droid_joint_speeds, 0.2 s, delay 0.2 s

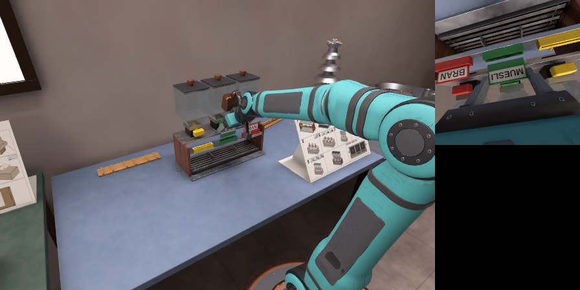R joints 24 -16 125 16 26 -21, 594 -206 188, 70 -18 -70, 25 97 0, 79. Base. Camera -47 526 668, 60 -62 -50, -72 -69 -1

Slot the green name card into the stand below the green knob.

[0.00, 0.01, 0.04, 0.03, -0.04, -0.03, 0.37, 0.000, 0.000, 0.00]
